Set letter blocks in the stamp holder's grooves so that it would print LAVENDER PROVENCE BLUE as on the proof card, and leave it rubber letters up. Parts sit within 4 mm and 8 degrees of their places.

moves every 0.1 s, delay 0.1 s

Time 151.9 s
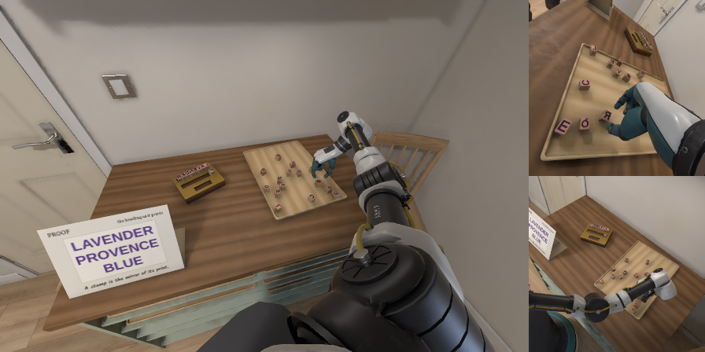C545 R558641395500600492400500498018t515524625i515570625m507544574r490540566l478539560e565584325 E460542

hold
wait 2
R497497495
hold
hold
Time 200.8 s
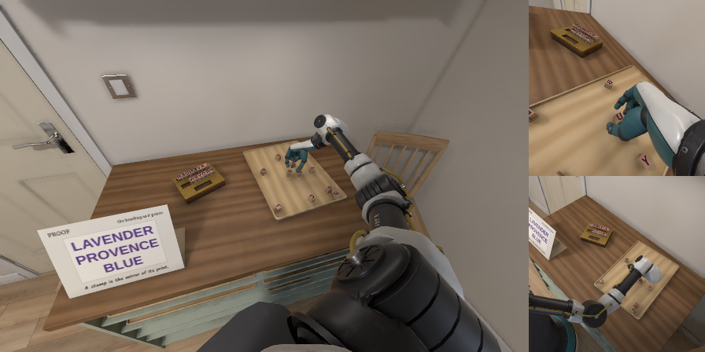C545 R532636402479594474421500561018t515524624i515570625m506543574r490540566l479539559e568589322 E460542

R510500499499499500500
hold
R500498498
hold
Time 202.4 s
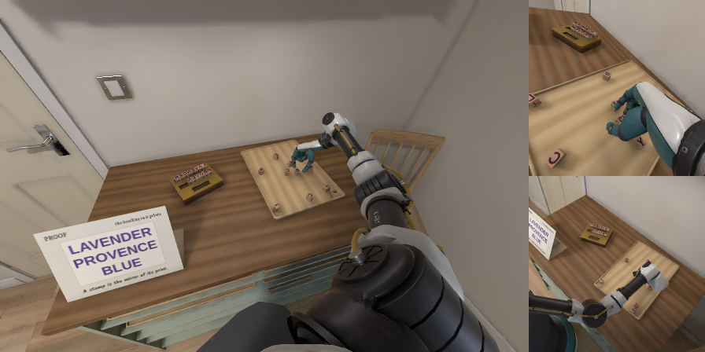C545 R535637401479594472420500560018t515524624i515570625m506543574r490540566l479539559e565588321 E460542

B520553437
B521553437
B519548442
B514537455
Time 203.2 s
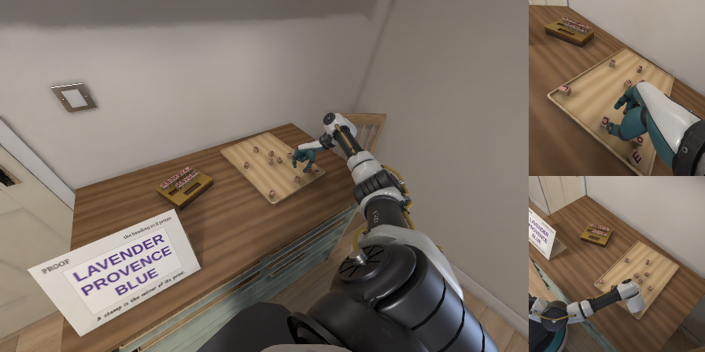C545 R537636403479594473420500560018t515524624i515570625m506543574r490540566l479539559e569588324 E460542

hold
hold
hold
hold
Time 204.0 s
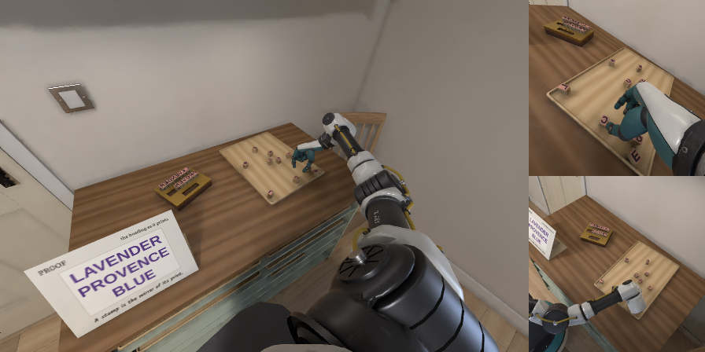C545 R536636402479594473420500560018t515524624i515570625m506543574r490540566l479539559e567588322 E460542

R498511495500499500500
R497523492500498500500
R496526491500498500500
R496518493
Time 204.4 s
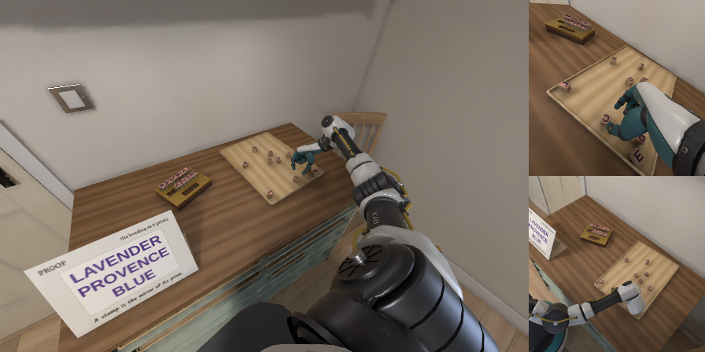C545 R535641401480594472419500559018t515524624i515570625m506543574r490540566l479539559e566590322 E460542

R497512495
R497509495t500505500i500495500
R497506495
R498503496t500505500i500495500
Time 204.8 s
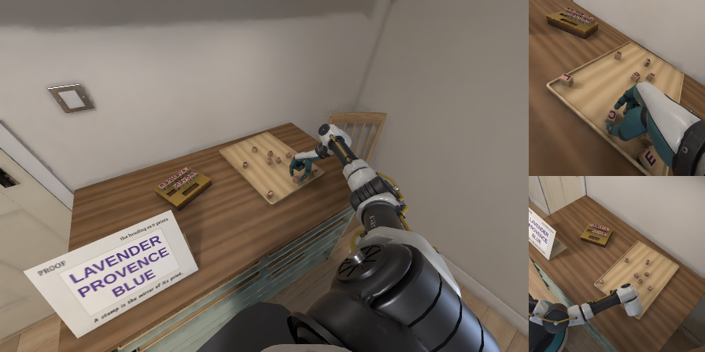C545 R534647400480594472419500558016t515525624i515569625m506543574r490540566l479539559e565593321 E460542

Rt499504500i500495500
Rt499500500i500499500
Rt500506498i501493498m500500499r500500499
Rt502513496i502487496m500500497r500500497l500500498
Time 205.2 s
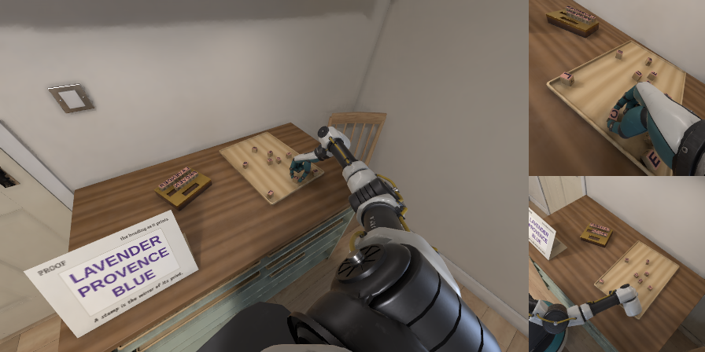C545 R534649399480594472419500558011t515528625i515565626m506543574r490540566l479539559e565593321 E460542

Rt502517495i502484495
Rm500500497r500500497l501500497
Rt502517495i503483494m500500497r500500497
R499493498m500500497r500500497l501501498
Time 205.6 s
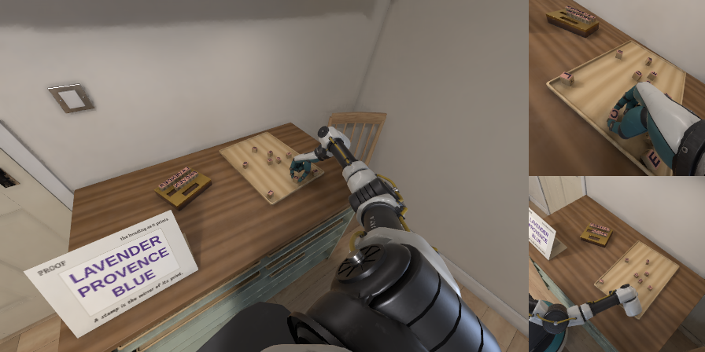C545 R534649399480594472419500559009t515530624i515563625m506544571r490540563l479539557e565593321 E460542

R499485498m500500497r500500497l500500498
R499475498
R497467497i502484495m500500497r500501497l500500498
R489465496
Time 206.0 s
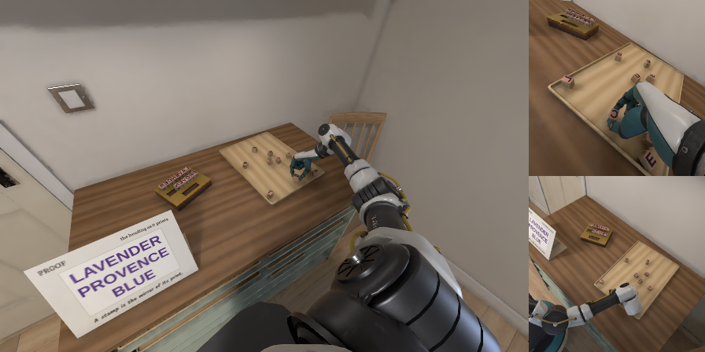C545 R534644399480594472419500559009t515530624i516563625m507544568r490540559l479539554e567592320 E460542

R477470493501499501500m500500497l500501498
R464479491501499502500
R453488489501500502500m500501498r499501499l500501499
R445493489501500503500
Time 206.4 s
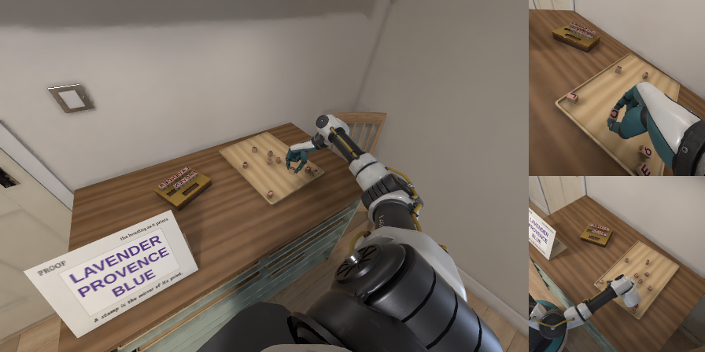C545 R526634397480594473418499558009t515530624i515563625m507544564r491541557l479540552e571589319 E460542

R439495487502499503500
R437494487502499503500r500502499l500501499
R436494487502500503500
R437496487501500503500
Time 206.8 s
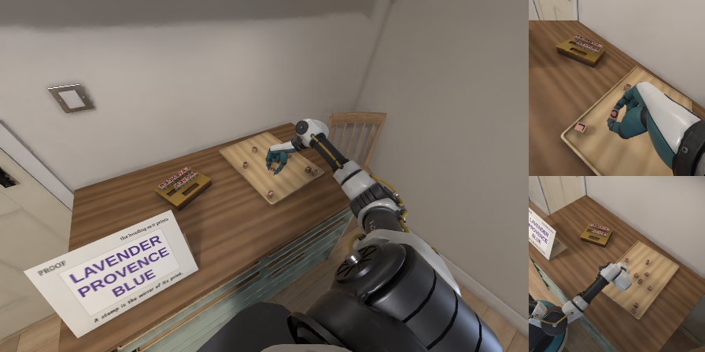C545 R501632393476594475418495557009t515530624i515563625m507545563r490543556l478541551e561600319 E460542

R437497487502500503500
R437497487502499503500
R437497487502499503500
R437498486
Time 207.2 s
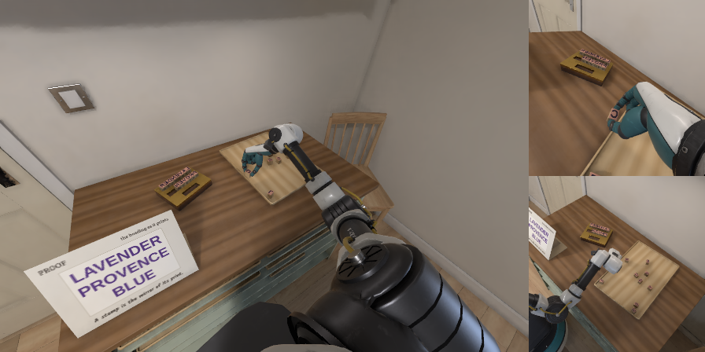C545 R480631389473593476418491557009t515530624i515563625m507545563r490543556l478542551e548608318 E460542

R437499486502500502500
R438500487502500503500
R437500487502499503500
R437501487502499503500
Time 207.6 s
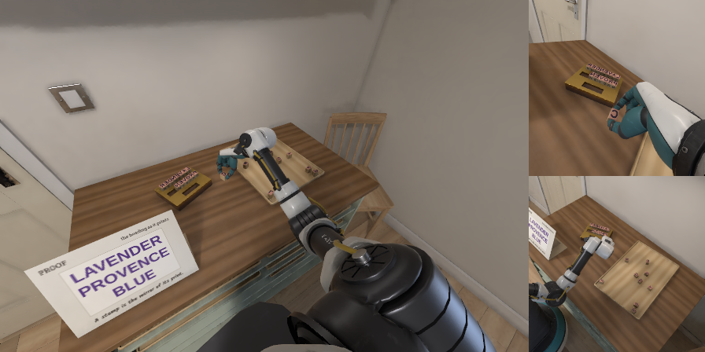C545 R457631384470593478418487556009t515530624i515563625m507545563r490543556l478542551e526614315 E460542

R437501486502499502500
R438503486502500503500
R439502487502500503500
R444502488502500503500
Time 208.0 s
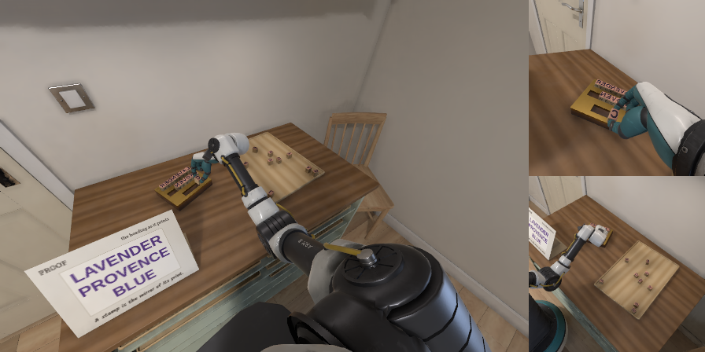C545 R433632380467592479418483555009t515530624i515563625m507545563r490543556l478542551e505614311 E460542

R452501489502500502500
R463501491
R474500493501500501500
R485499496501500501500
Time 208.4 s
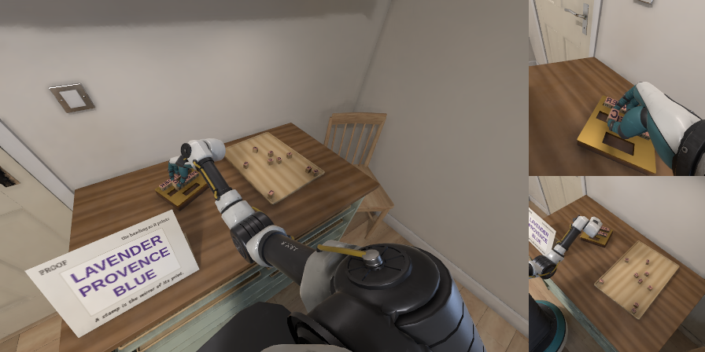C545 R413634376465591480418480554009t515530624i515563625m507545563r490543556l478542551e491610307 E460542

R493499497
hold
hold
hold
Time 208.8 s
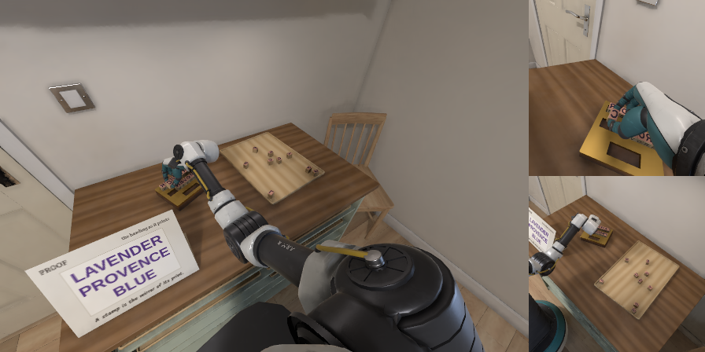C545 R409634376464591481418479554009t515530624i515563625m507545563r490543556l478542551e489608306 E460542

hold
hold
R500499499
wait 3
R501505502502501499500
R502512504503501498500
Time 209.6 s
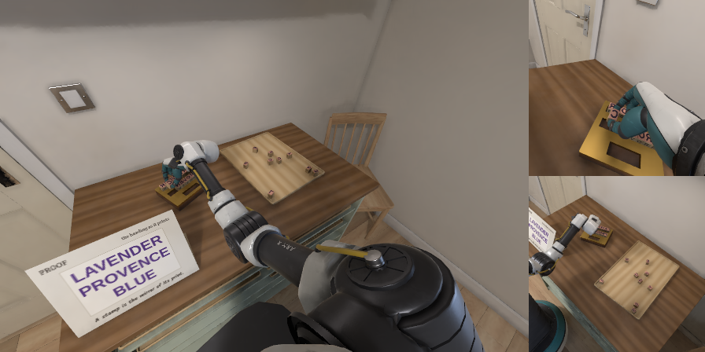C545 R409634376464591481418479554009t515530624i515563625m507545563r490543556l478542551e489608306 E460542

R502516503503501498500
R501514501
R501510499
R500506498
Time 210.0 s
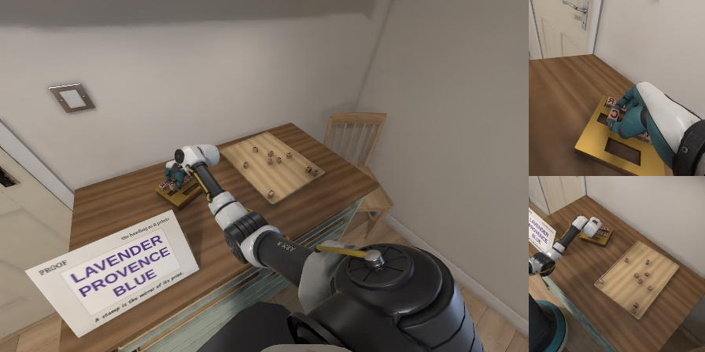C545 R410640378465592484419479554009t515530624i515563625m507545563r490543556l478542551e489609306 E460542

R501502498499500499500
R502502498498500497500
R500501500496501494500
R498502501494500491500
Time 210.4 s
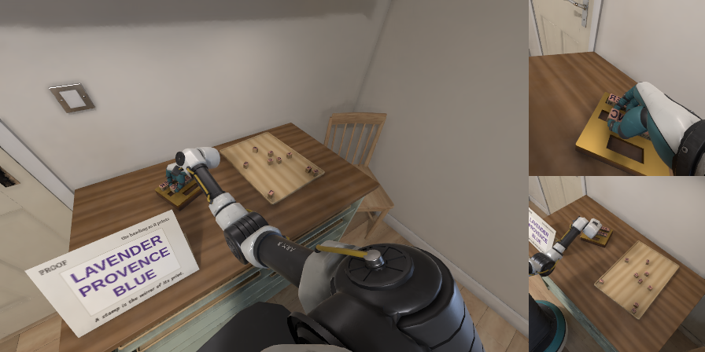C545 R411642377467593483418481554009t515530624i515563625m507545563r490543556l478542551e489609306 E460542

R497502502493500489500
R497502503494500490500
R498500502496500493500
R500499500499500497500
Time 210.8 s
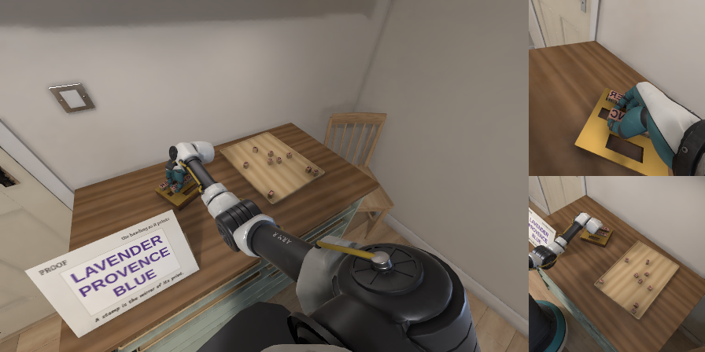C545 R410644378479594474417497556009t516530624i515563625m507545563r490543556l478542551e483598311 E460542

hold
hold
hold
Rt501508498i501491498
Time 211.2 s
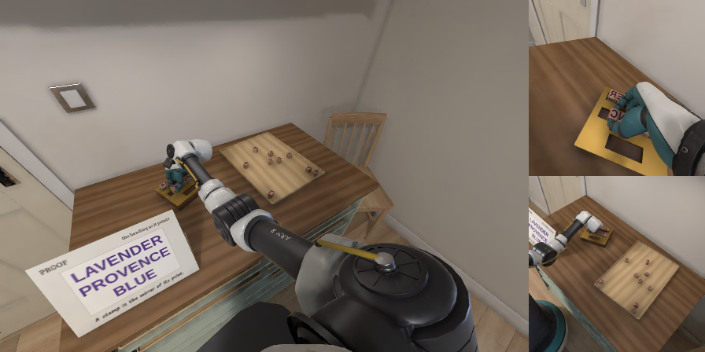C545 R410644378481595474417498556009t516530624i515563625m507545563r490543556l478542551e483598311 E460542

Rt500501500i500500501
Rt500498500i500502500
Rt500496500i500504499
Ri500503499
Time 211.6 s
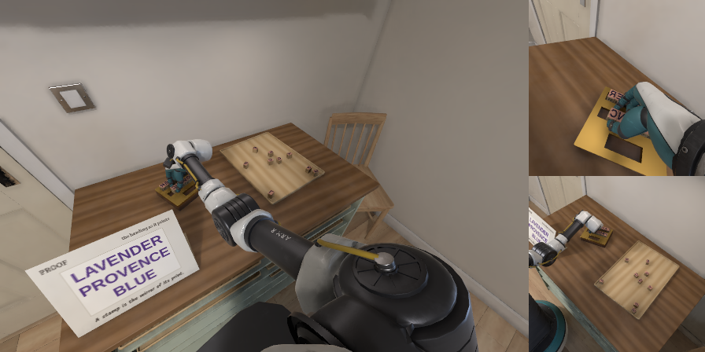C545 R410644379481595474417498556012t516528624i515566626m507545563r490543556l478542551e483598311 E460542

hold
Rt499498500
hold
R499494498t500499500
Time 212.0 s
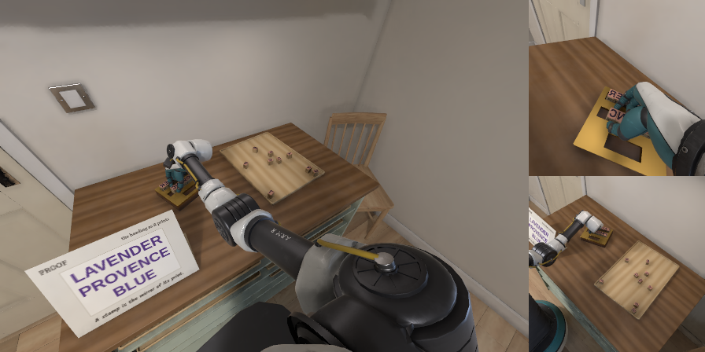C545 R410644379481595474417498556016t516526624i515568625m507545563r490543556l478542551e483598311 E460542

R499488498
R501480499500501500500i500501500m500499502r500499502l500499501
R504475499t499500500m500499506r500498504l500499504
R512474500500505500500t499499500i500501500m500498507r500497505l500499503
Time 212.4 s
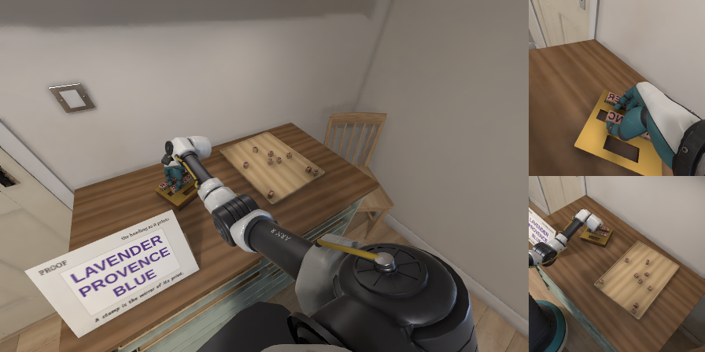C545 R410640379480595474417498556016t516525624i515569625m507544564r490542557l478541551e483598311 E460542

R522478503500509500500i500501500m500500506r500499506l501499505
R536486505501515499500m500500502
R547493508501520499500m500500502r500500504l500500503
R556497509501524498500m500500502l500500502
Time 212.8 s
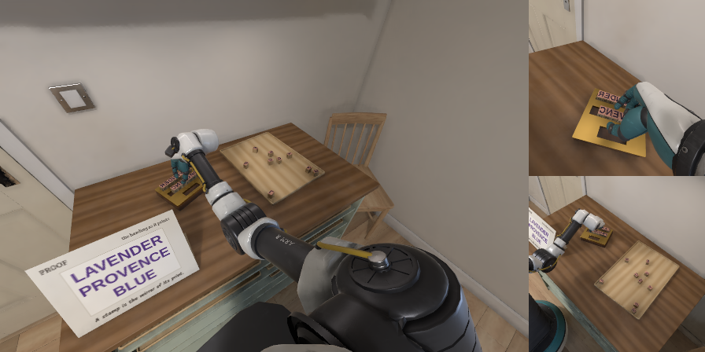C545 R420633381478595478426498567017t515524624i515570625m507543571r490541563l478540557e487604309 E460542

R559498510501525499500r500500502
R562498511501526498500m499500502r500500501
R562499510500527498500m499501502l501500501
R563499511500527498500
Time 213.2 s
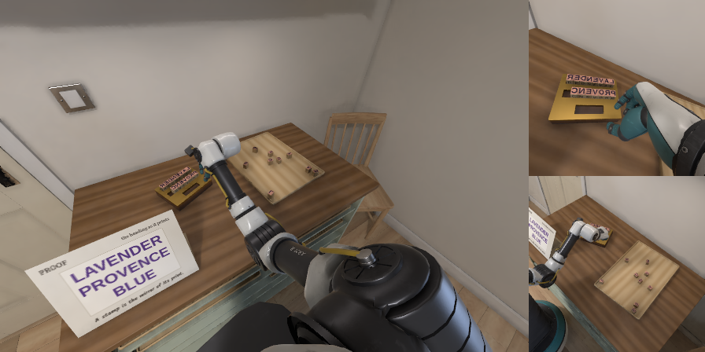C545 R445633386473596489457498590017t515524624i515570625m506543574r490540566l478540559e504618305 E460542

R563500511500527498500l500499501
R562500511500527498500
R562500511500527498500
R562501511500527498500
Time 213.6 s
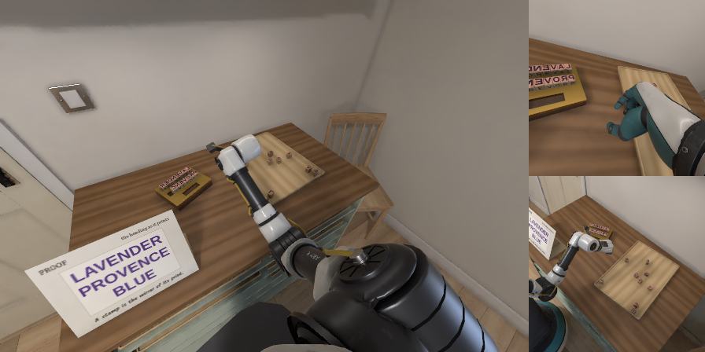C545 R466633390472596498487499599018t515524624i515570625m506544574r490540566l478539560e516622304 E460542

R561501511500527497500
R561502511499527497500
R561502511499527498500
R562503511499527498500
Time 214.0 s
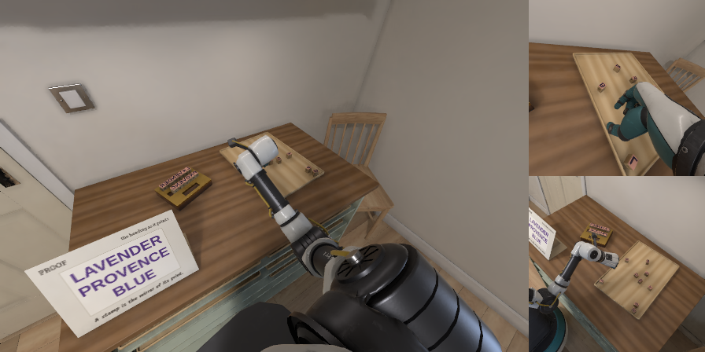C545 R490634396476597506523500597018t515524624i515570625m506544574r490540566l478539560e531623305 E460542

R561503511499527498500
R561503512499527498500
R561503512499527498500
R561504511499527498500
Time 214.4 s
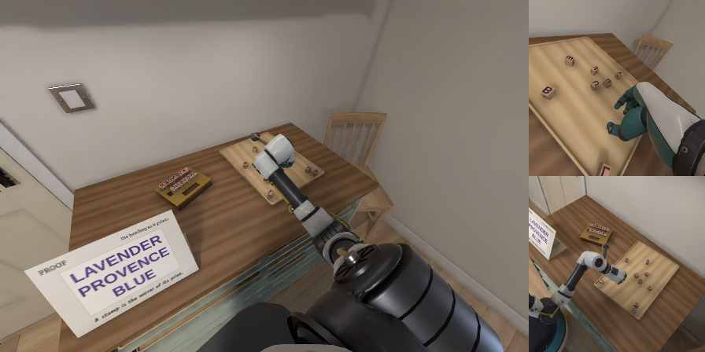C545 R514636401481597513556500583018t515524624i515570625m506544574r490540566l478539560e545619307 E460542

R560504511499527498500
R560504511498527498500
R559504512498527498500
R555504511499525499500
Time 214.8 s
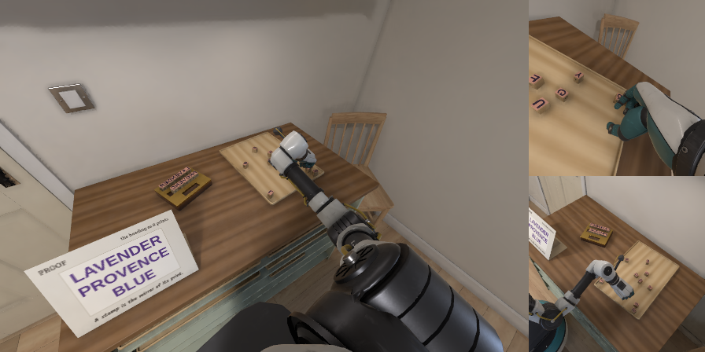C545 R537639406488598516581500558018t515524624i515570625m506544574r490540566l478539560e554613311 E460542

R547504509499521499500
R537502506499516499500
R526501504499512499500
R515500501500507499500
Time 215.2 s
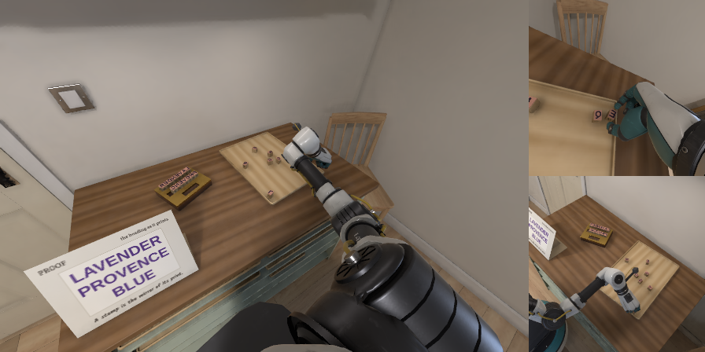C545 R555641409493598516594500535018t515524624i515570625m506544574r490540566l478539560e556608315 E460542

R506499500
hold
R500498499500500500500
hold
R499499498
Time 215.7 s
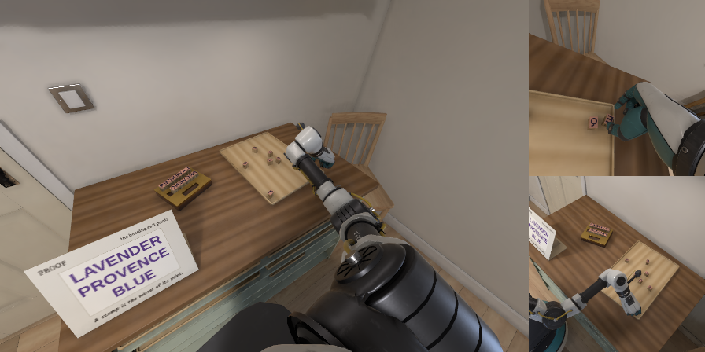C545 R558641410495598517595500531018t515524624i515570625m506544574r490540566l478539560e556607316 E460542

R499503496
R499508494
R499511495
R499511498
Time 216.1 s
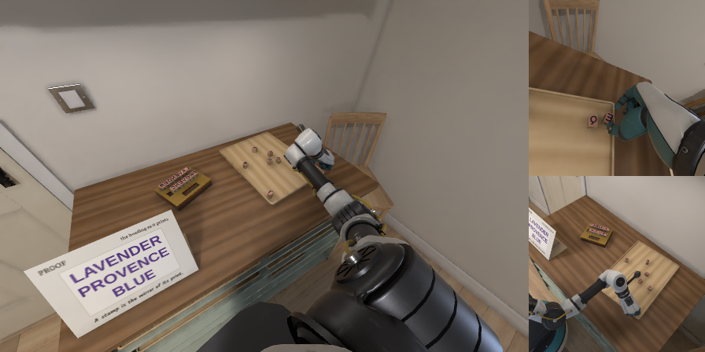C545 R557643409495598517595500531018t515524624i515570625m506544574r490540566l478539560e556608315 E460542

R499511500
R499510501t500504500i500495500
R499506501
R500502500t500504500i500495500
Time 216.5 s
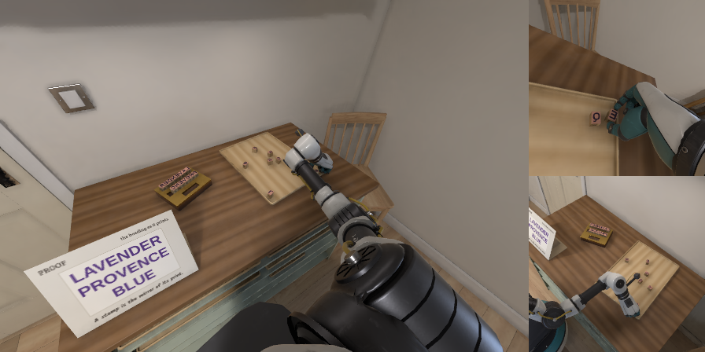C545 R557648409495598517595500531015t515526624i515568625m506544574r490540566l478539560e555609314 E460542

Rt500504500i500495500
Ri500495500
Rt500503499i500496499
Rt500509497i501490496m500500497r500500498l501501498
Rt501516495i502485494r500500497
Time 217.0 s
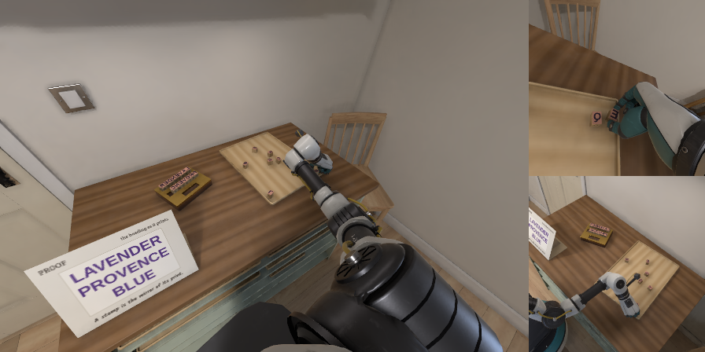C545 R557648410495598517595500531011t515528624i515564626m506544574r490540566l478539560e554610314 E460542

Ri503485495m500500497r500500497l501501497
Rt502517495m500500497r500500497
R499494498m500500497r500500497l500500498
R499486498m500500497r500500497l500500498
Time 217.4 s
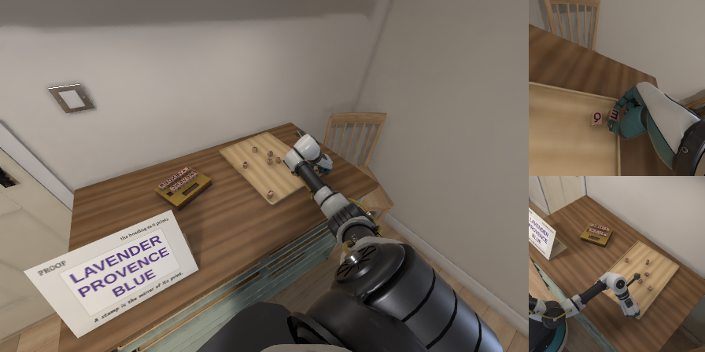C545 R557649409495598517595500531009t515529624i516563625m506544570r490540562l479540556e554610314 E460542

R499475499500499500500m500500497r500500497l500500498
R497467499500498500500
R489465498500495500500m500500497r500501497l500501498
R478470495500491499500
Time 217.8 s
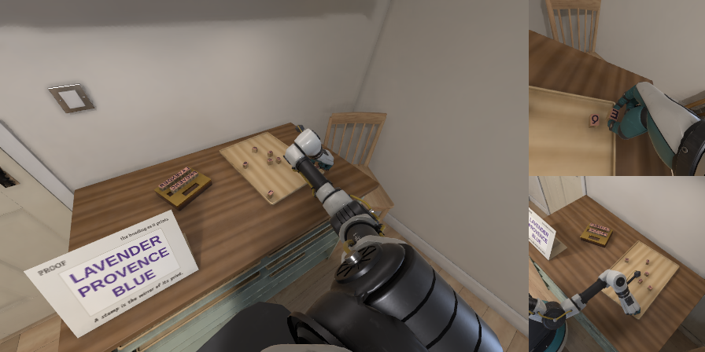C545 R557641409494598517595500532009t515530624i516563625m506544567r490540559l479540554e556607315 E460542

R465478494501486498500m500500497l500501498
R454487493501482498500m500501498r499501499l500501498
R445493492501479498500
R441494492501476498500
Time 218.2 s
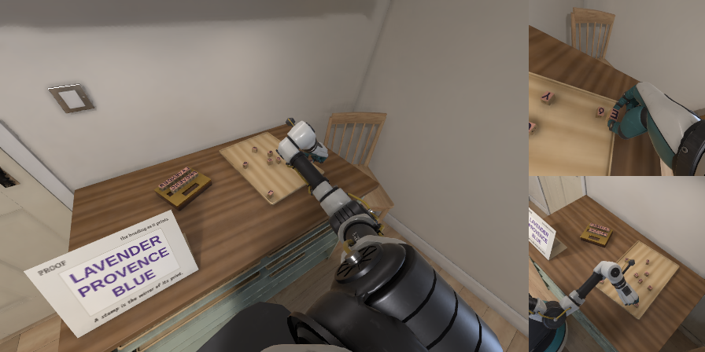C545 R545633408494598516588498547009t515530624i516563625m506545563r490541557l478541552e554609315 E460542

R439494491502475498500r500502499
R438495491502475499500
R438496491502475499500
R439496491502475499500
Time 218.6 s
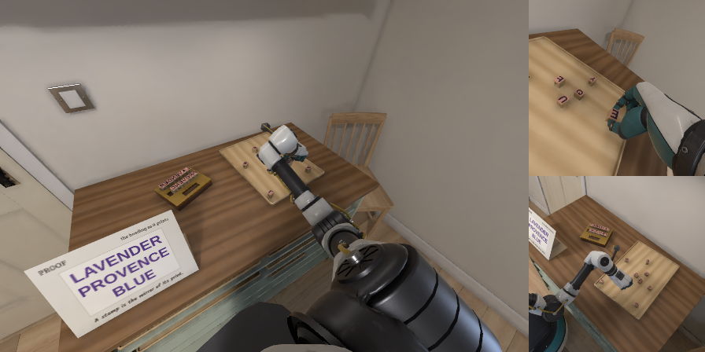C545 R522631405491598516569495572010t515530624i516563625m506545563r490543556l478542551e543616312 E460542

R439496491502475499500
R438497491503475499500
R438498491503475500500
R438498491503475500500
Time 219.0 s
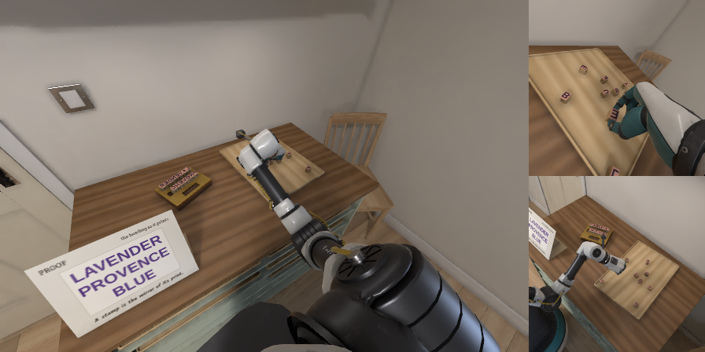C545 R499631402488598515542492591010t515530624i516563625m506545563r490543556l478542551e529621308 E460542

R439499491502475500500t503516495i501485495
R439500491503475500500
R439501491503475500500
R439500491503475501500
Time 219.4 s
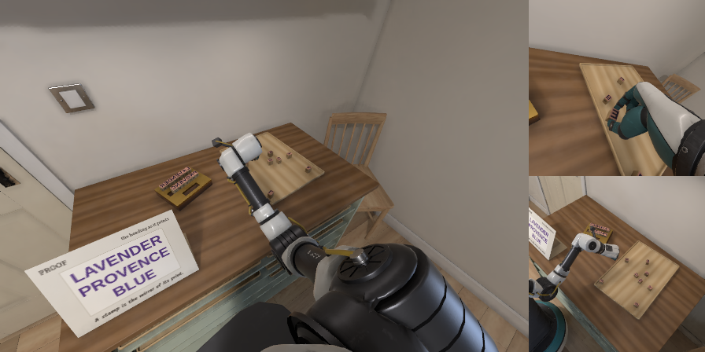C545 R475631399484598513510489599010t516530624i515563625m506545563r490543556l478542551e515622305 E460542

R439501491502475501500
R440501491503475501500
R445502492503477501500
R453502493502481501500
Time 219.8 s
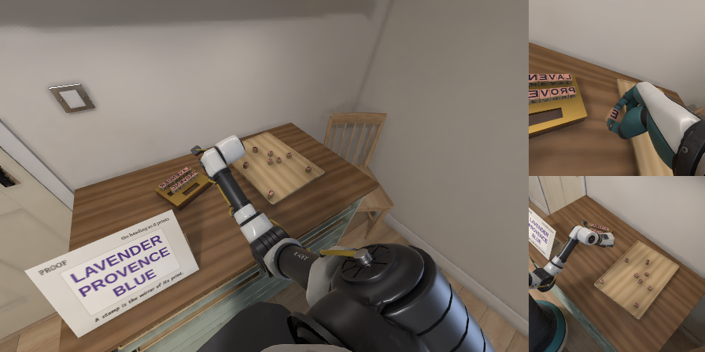C545 R452632396480597510477485596010t517530624i515563625m506545563r490543556l478542551e503619303 E460542

R464501494501485501500
R474500495501489501500
R485499496501494501500
hold
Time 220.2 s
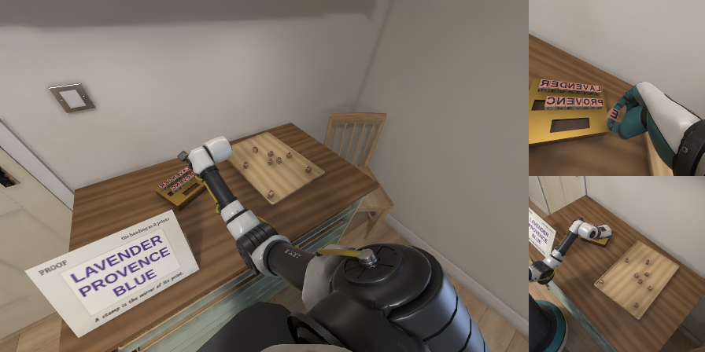C545 R437633394477597507457483589010t517530624i515563625m506545563r490543556l478542551e496616303 E460542

R498498499500499501500
hold
Rt500516495
hold
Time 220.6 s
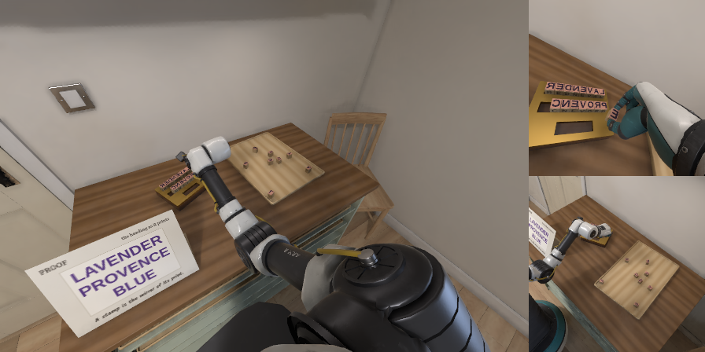C545 R435633394476597507455482587010t517530624i515563625m506545563r490543556l478542551e495615303 E460542

B498496506
B496489516
B493481527
B491473538
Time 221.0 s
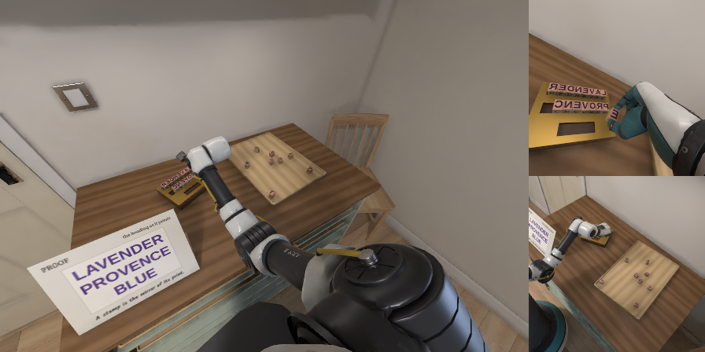C545 R435633394476597507455482587009t516530624i515563625m506545563r490543556l478542551e496615304 E460542

B488466548
B487460556
B485456561
R500498499 B485454564
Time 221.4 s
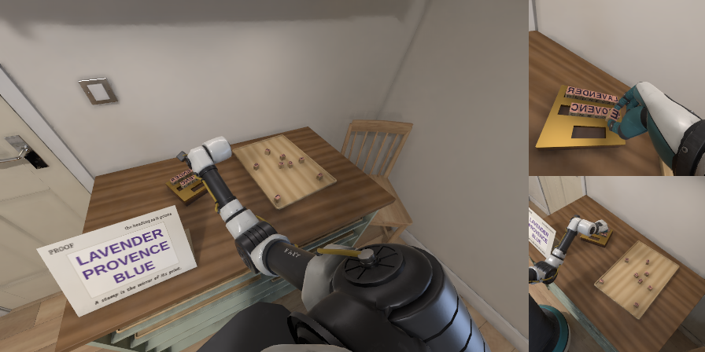C545 R435633394476597507455482587009t516530624i515563625m506545563r490543556l478542551e496615304 E460542

B485454564
B485455564
B486457561
B487462554
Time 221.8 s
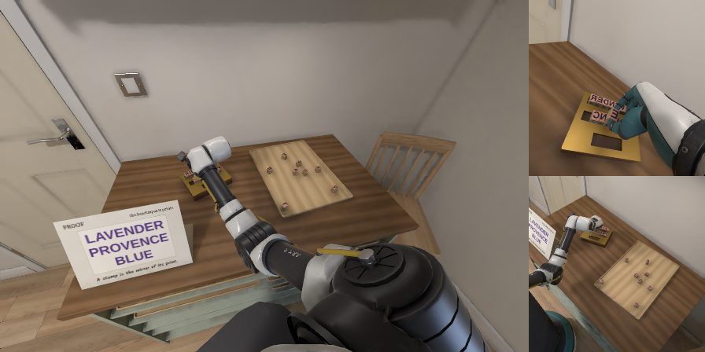C545 R434633394476597507455482587009t516530624i515563625m506545563r490543556l478542551e495615304 E460542

B489466547
B491474537
B494482527
B496490515
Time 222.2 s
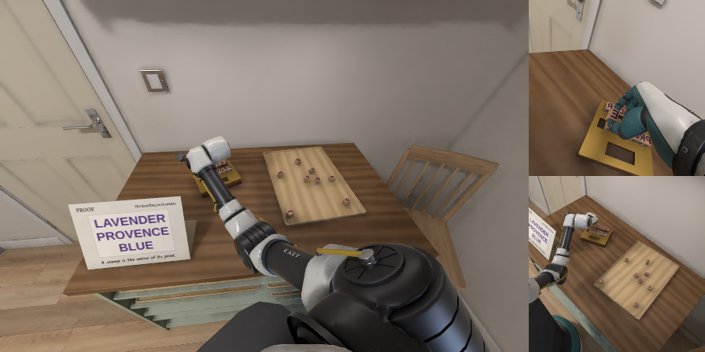C545 R434633394476597507455482587009t516530624i515563625m506545563r490543556l478542551e494615303 E460542

hold
hold
hold
hold
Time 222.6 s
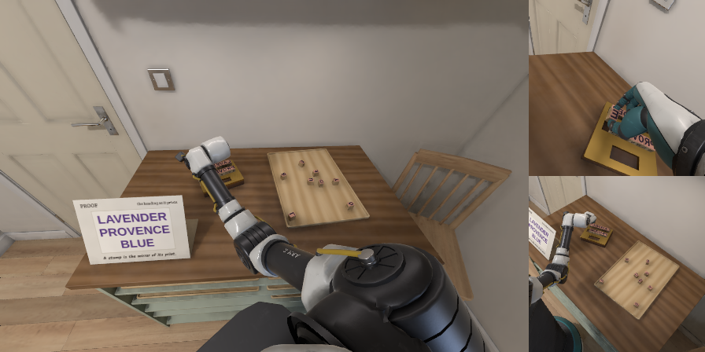C545 R434633394476597507455482587009t516530624i515563625m506545563r490543556l478542551e494615303 E460542

hold
R506509500501499500500
R509518501502498500500
R508522501
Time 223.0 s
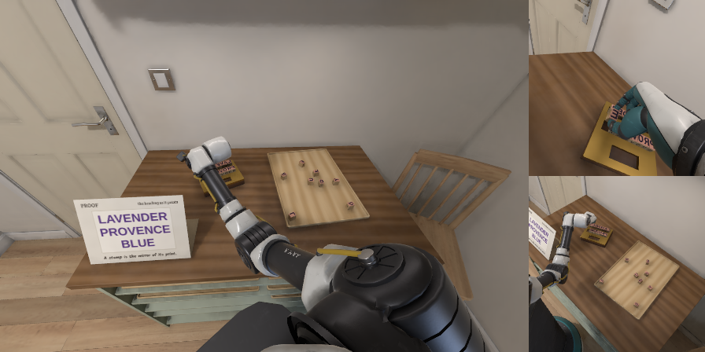C545 R435634394476597507454482587009t516530624i515563625m506545563r490543556l478542551e496616303 E460542

R504515501
R501510499
R501506499
R502503498
